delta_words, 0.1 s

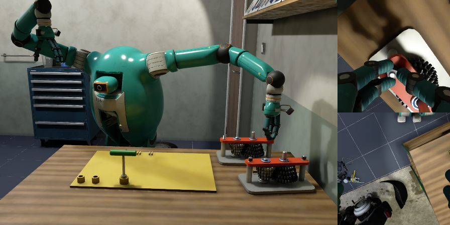R -562 106 1425, 0 100 0, 90 0 -44, 126, tips 0 -75 146, 12 74 147, -12 74 147. L 424 398 1200, 0 100 0, -69 0 -73, 1, tips 0 12 144, 12 -8 146, -12 -4 146. Base. Camera 507, 0 24 97, 100 -1 0

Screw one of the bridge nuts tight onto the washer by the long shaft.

R near 1 L right 0 cw 29 close 1t500494497i500509496m500503499 B500500500
